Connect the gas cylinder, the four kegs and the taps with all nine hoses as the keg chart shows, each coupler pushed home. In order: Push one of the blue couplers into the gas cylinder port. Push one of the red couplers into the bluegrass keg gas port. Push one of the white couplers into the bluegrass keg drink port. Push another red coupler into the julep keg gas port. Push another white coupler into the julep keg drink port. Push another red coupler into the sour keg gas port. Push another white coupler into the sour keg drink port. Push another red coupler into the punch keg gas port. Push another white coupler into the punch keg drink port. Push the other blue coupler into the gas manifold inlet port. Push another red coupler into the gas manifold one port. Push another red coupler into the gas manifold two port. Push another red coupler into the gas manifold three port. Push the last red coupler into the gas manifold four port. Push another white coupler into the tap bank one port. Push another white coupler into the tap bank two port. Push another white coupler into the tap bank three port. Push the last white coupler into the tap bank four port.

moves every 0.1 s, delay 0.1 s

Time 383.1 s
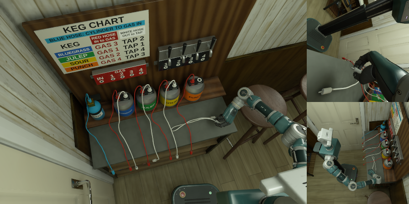C565 R598794355438579503476485404011t515535623i524559625m506561624r490543556l478542551e663732310

R510489501506501519500
R511489501506501519500
R510486500506501518500
R509482501507501518500
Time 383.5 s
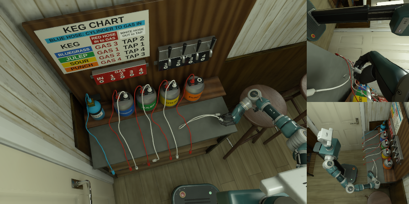C565 R602789356420559510479488403011t515535623i524559625m506561624r490543556l478542551e669734305

R508474501507501517500
R507467500507501516500
R505462501507501513500
R502461500506501510500t503517494m500492497
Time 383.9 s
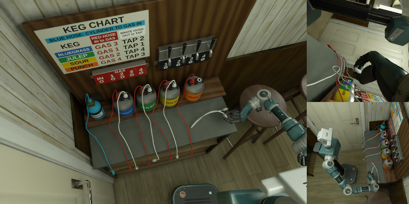C565 R605776357409539517479493402011t515535623i524559625m506561624r490543556l478542551e675734301

R501460500505501507500t503516495m500493497
R500460500504501506500
R500459500504501505500
R499459500504501504500
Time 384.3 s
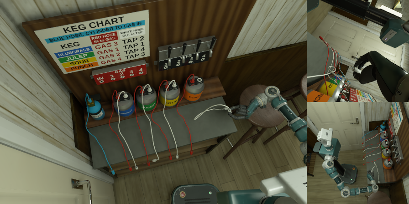C565 R605757358407529521478499402011t516535624i524560625m506561624r490543556l478542551e680730298

R499459500503501502500i498491497
R498459500503501502500
R498459499503501501500
R498459499503501501500
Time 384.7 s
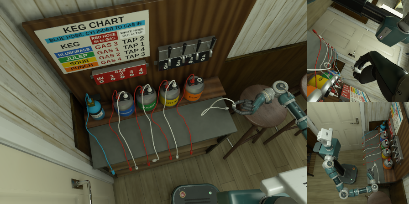C565 R605742359406527523476502403011t516535624i523560625m506561624r490543556l478542551e684725298

R498458499503501500500
R497459499502501500500
R496459499502501499500
R497459500503501499500
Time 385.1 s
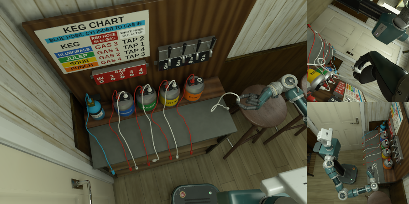C565 R604725359407527526475505403011t516535624i523560625m506561624r490543556l478542551e686719299

R497458499503501499500e503481506
R496458499502501499500
R496458499502501499500
R496459499502501498500
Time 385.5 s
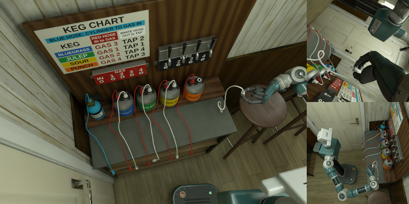C565 R604708359408527528474509404011t516535624i523560625m506561624r490543556l478542551e687712301

R496459499502501498500
R495459499502501498500
R495459499502501497500t501516494
R495458499502501497500
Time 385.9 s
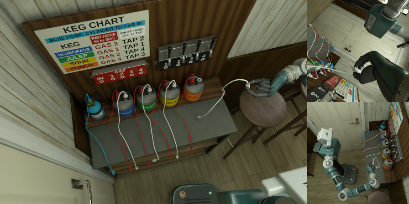C565 R602692360409530530473512405011t516535624i523560625m506561624r490543556l478542551e685704305

R496458498502501497500
R496459498502501497500
R495461499502502497500
R495464499
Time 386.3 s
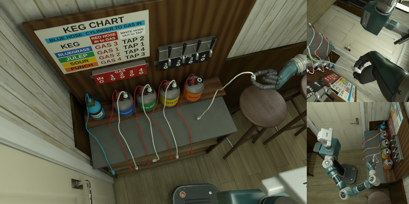C565 R601675360411533532471516406011t515535623i523560625m506561624r490543556l478542551e682695310

R496477498501501499500
hold
hold
hold
